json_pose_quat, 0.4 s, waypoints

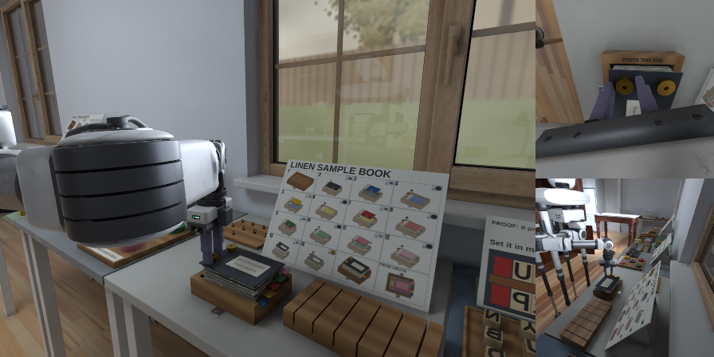R 592 -111 91, -1 1 -100, 94 33 0, 33. Base. Camera 222 -593 392, 74 64 -21, 65 -76 -1
{"arm": {"position": [0.592, -0.111, 0.091], "rotation": [0.004, -0.578, -0.816, -0.001], "gripper": 0.033}, "base": [0.000, 0.000, 0.000]}

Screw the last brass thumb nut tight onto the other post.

{"arm": {"position": [0.584, -0.109, 0.122], "rotation": [0.003, -0.561, -0.828, 0.000], "gripper": 0.070}}
